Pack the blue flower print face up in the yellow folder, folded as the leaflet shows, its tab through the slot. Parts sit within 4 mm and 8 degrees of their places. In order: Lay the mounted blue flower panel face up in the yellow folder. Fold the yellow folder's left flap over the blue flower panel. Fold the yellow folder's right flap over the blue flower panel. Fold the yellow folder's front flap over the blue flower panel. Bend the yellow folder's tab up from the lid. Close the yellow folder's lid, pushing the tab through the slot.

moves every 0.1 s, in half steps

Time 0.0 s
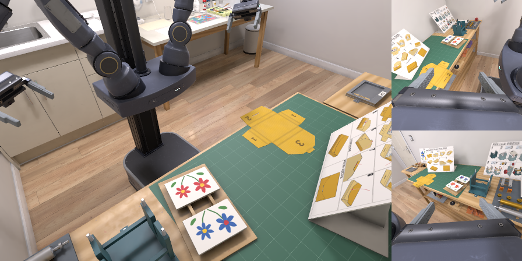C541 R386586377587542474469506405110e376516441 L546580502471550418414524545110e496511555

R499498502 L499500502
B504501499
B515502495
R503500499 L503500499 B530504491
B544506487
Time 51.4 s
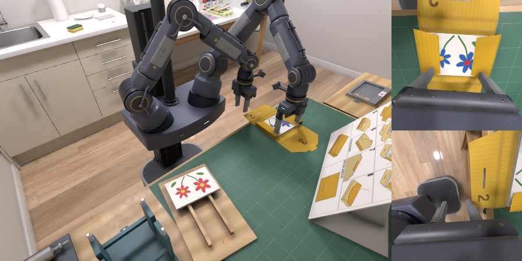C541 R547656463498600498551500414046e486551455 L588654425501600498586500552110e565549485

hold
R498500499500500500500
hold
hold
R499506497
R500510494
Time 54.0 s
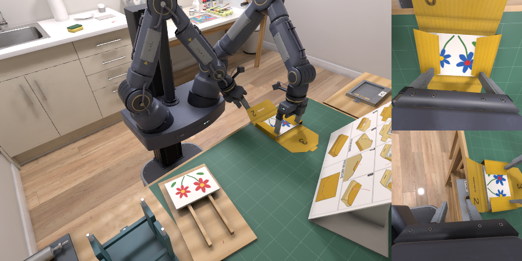C541 R550652458556582502551467421046e470541454 L588654425502600498585500552110e565549485

R515472478500496483500
R521468471509492482500
R527472465513492481500
R535478462518492481500
R540488459518490481500
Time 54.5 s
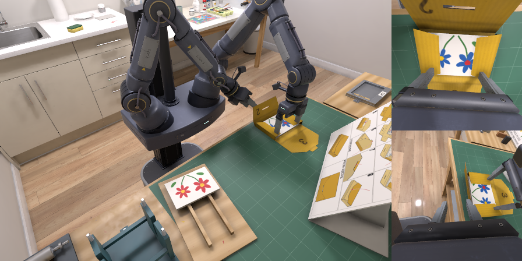C541 R557645450569571513551466421046e471540435 L588654425502600498585500552110e565549485

R541500457517490483500e531532373
R540512459514492484500e536542390
R540524466514494486500e538552401
R527524473512496491500
R515526482509498499500
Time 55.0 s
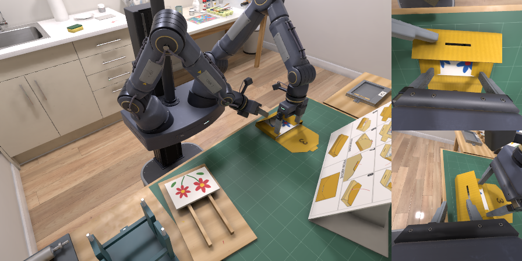C541 R566649441575561525551469420046e479550408 L588654424502600498586500552110e565549485

R507528492505500504500
R501526498
R497518501
hold
R495506502499500502466
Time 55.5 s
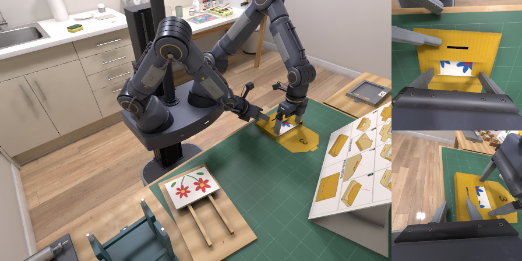C541 R567653440575561525551470420046e482553405 L588654424502600498586500552110e565549485

hold
hold
hold
hold
R492512504
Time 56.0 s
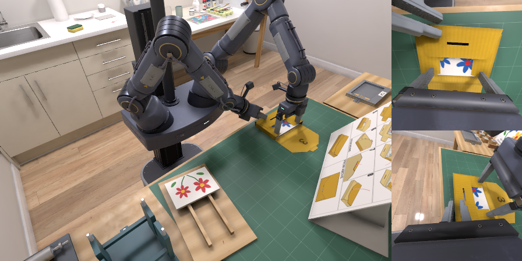C541 R567651440576560525551469420014e481553405 L588654424502600498586500552110e565549485

hold
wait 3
R495518502 L496502505
R495520502 L494494504
L492486505499496502500
L490480503496492499500
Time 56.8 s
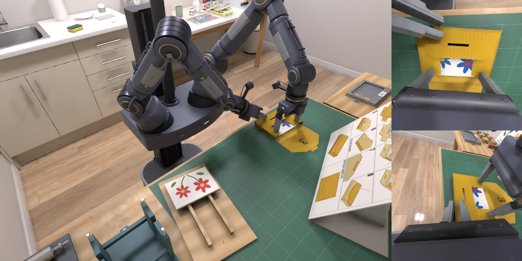C541 R567652440576559525551469420013e481553405 L587653425501600498585500552110e564548486

L493484502
hold
R495520502
L500498500500500500460
L500498500500500500460
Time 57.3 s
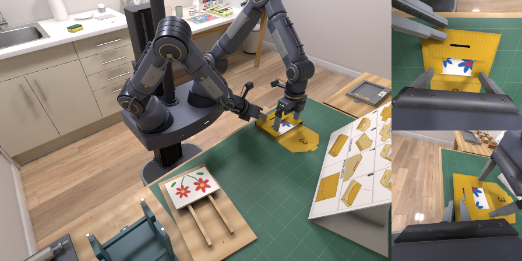C541 R567652440576559525551469420013e481553405 L586651425502600497584500554110e563547487

L498500499500500500460
L497500501
L499498502500500500460
L499498502500500500460
L500500500500500500470
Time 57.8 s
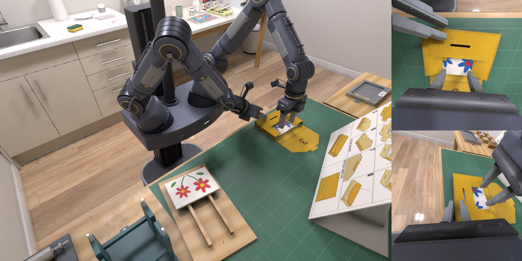C541 R567652440576559525551469420013e482553405 L586651425502600497584500554044e563547487

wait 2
L499498502
L499500502
L497510501
L497522501
L499522502
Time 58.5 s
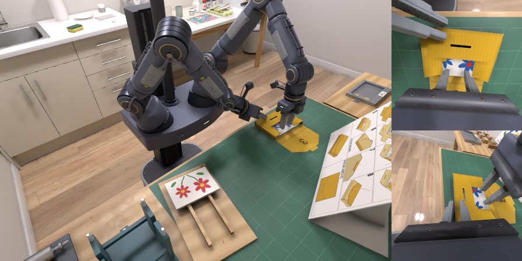C541 R567652440576559525551469420013e482553405 L586653425502600497584500554036e564548486

L499516502e512508496
L500510500
L500506500
hold
L501502503
L503502503
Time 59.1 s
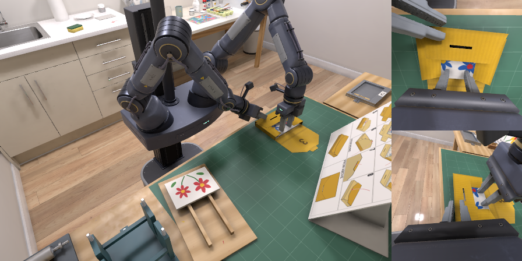C541 R567651440577559525551469420014e482553405 L586656425502600497584500554036e565549485

L505502504
hold
L503500503
L501494503
L501486503
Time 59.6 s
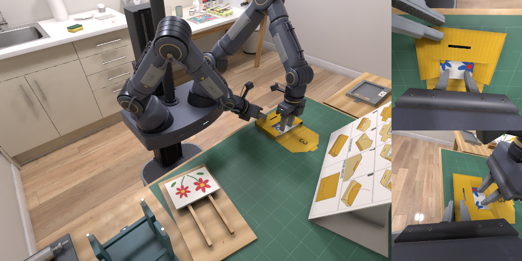C541 R567651440577559525551469420013e482553405 L587655426501600497584500554036e565549486

L499486502
hold
hold
hold
R496512501 L498494499
R496504501 L496488499500500500540
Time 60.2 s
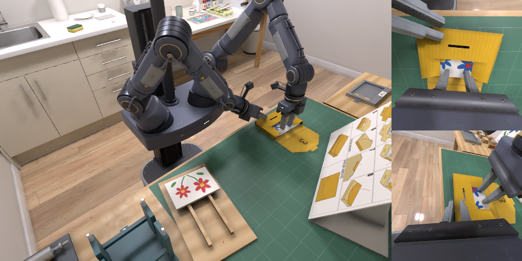C541 R567652440576560525551469420013e482553405 L587654426501600497584500554036e565548487

R496502501 L496488499500500500540
L498494499500500500540
L498498499500500500540
L497500501500500500540
L497500501501500498533
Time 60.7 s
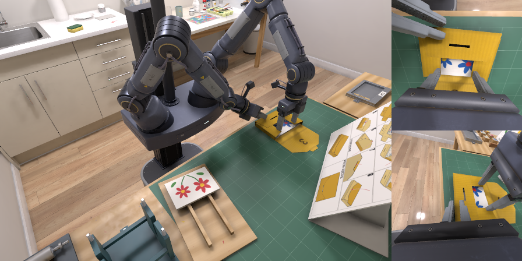C541 R567651440575561526551470420013e481553405 L587652425501600497584500554086e564548487

hold
hold
hold
L499506502
L497512501
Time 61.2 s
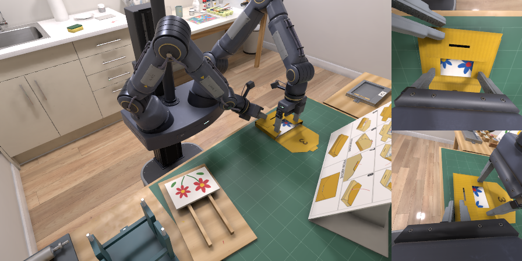C541 R567651440575561526551470420013e481553405 L587653425502600497584500554104e564548487

L497516501
L498514499
R496504501 L498510499
L498510499499500502490
hold
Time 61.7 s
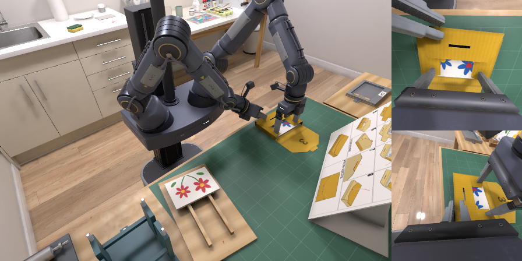C541 R567651440575561525551470420013e481553405 L587654425502600497584500554105e565548486

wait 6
L499508502
hold
hold
L499508502500500500496
hold
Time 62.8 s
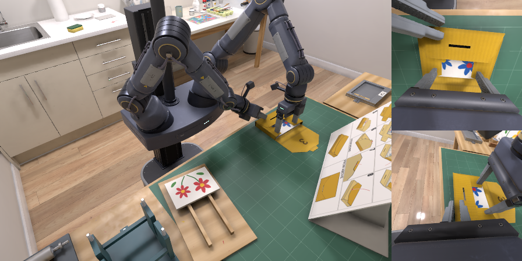C541 R567651440575561525551470420013e481553404 L587654425501600497584500554095e565549486

R496510501 L501496498
R495518502 L502472494
R495522502 L516456474499500497460
R495522502501500504500 L536460443497500497460
L553480417496500499460
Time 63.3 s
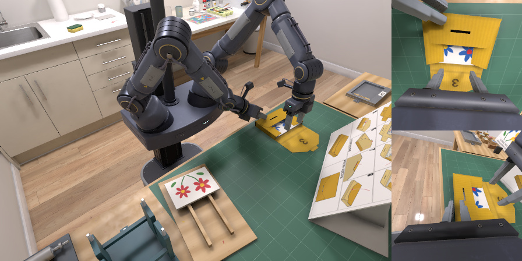C541 R567651440576559525551469420013e482553404 L592647417503600496584500555056e565549484

L559496409496500499460
L556506410493502495466
L557514408489504490500
L549522424485506488500
L534530448483508488500
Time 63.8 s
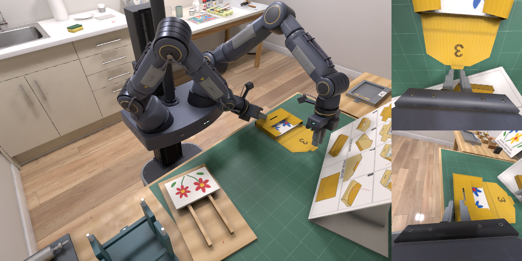C541 R567652440577559526551469420013e482553404 L606651395508599488585499552014e572561468

L518530473487506489500
L507528488492504493500
L501518496
hold
L499502502
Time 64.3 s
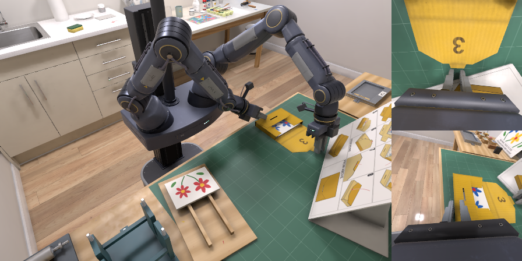C541 R567652440577559526551469420013e482553404 L608656392512598483587498550014e573563466

hold
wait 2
L502504501500498500500
L502508501
L501508504
L495502509
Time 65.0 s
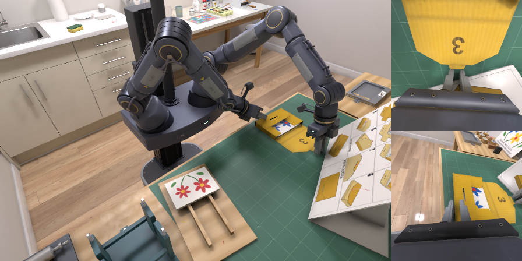C541 R567652440577559526551469420013e482553404 L608657393512598483586498551015e574564466

L495500509
hold
L499498504498500506500
L499496504495500509500
L499496504497500508500
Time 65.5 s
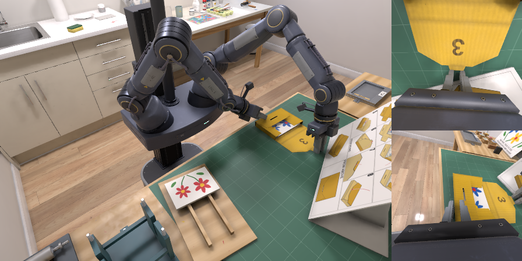C541 R567652440577559526551469420013e482553404 L608657393508598480586503551015e574564468

hold
hold
L499498504494500511500
L499494504488500521500
L498492506487498525500
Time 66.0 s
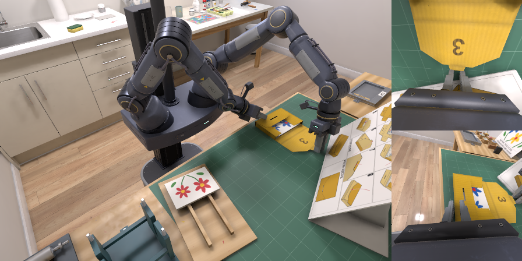C541 R567652440577559526551469420013e482553404 L608656393499597475585514550015e577565471

L498492506489494519500
L498496506494492511500
L498498506499490504500
L495502507507494492500e491492495
L493504508515500482500
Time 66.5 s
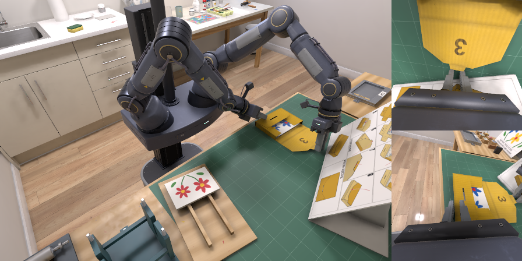C541 R567652440576559526551469420013e482553404 L608656394498596473582517555015e579566474

L490504509520502475500
L490504509519502477500
L493500508515500488500
L495498509515500501500
L495496509512500507500
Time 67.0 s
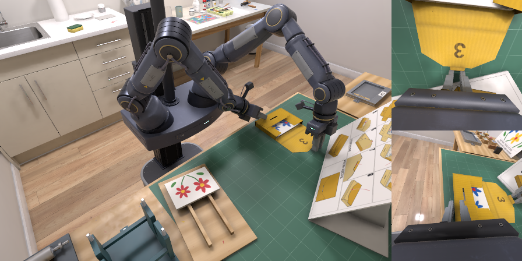C541 R567652440577559526551469420013e482553404 L607656395508599487584500555015e574563468

L495494509511500506500
L495496509507500505500
L495498509
L495504509
L495506509499500497500
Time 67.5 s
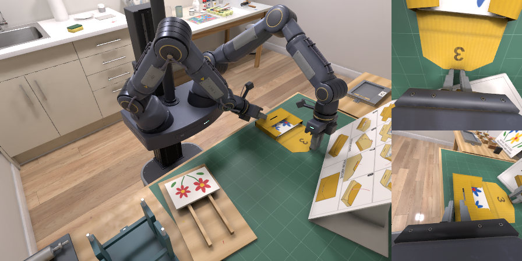C541 R567652440577559526551469420013e482553404 L606656397506599490584500555014e574563467

L495510507497500497500
L496510505496500499516
L499502502500500500500
L500494500505500504531
hold
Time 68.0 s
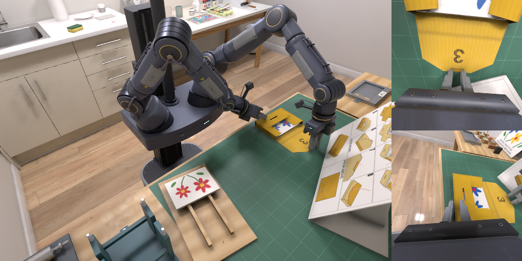C541 R567652440577559526551469420013e482553404 L605656398506599491584500555025e574563468

hold
hold
hold
hold
L501498498502500501500
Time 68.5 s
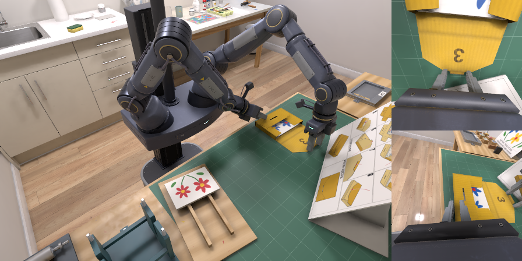C541 R567652440577559526551469420013e482553404 L605656398505599491584500555046e574563467

L506500489509504503500
L511502481517506506500
L507502486513506505500
hold
hold
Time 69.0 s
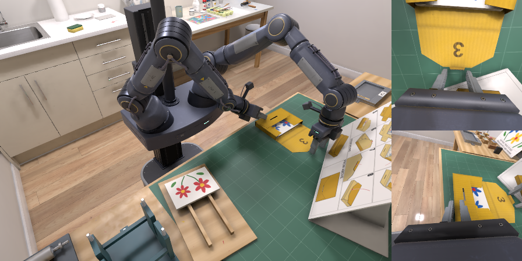C541 R567652440577559526551469420014e482553404 L607657395502600499586499552046e575569461

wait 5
L500500500
hold
hold
hold
L499504502
L499508504
L495506507
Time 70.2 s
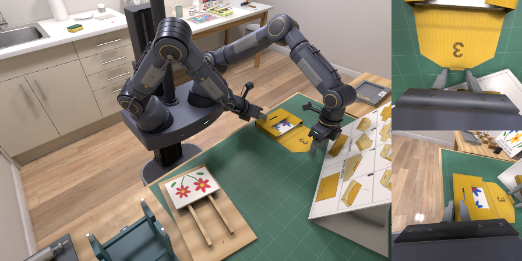C541 R567652440577559526551469420013e482553404 L607658395502600499585499552046e575569461

L494500511
hold
hold
L497498503499500504500
L497496503498500506500
